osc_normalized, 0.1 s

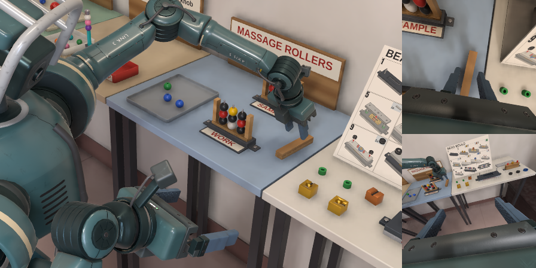R 374 -157 273, 62 66 -42, 73 -68 0, 110. L 595 435 58, 28 31 -91, 71 -70 -2, 38. Base. Camera 385 -776 820, -2 84 -55, 100 5 4

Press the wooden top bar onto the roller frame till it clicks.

[0.000, 0.000, 0.000, 0.000, 0.000, 0.000, -1.00, 0.000, 0.000, 0.000, 0.000, 0.000, 0.000, 0.31, 0.000, 0.000, 0.000]
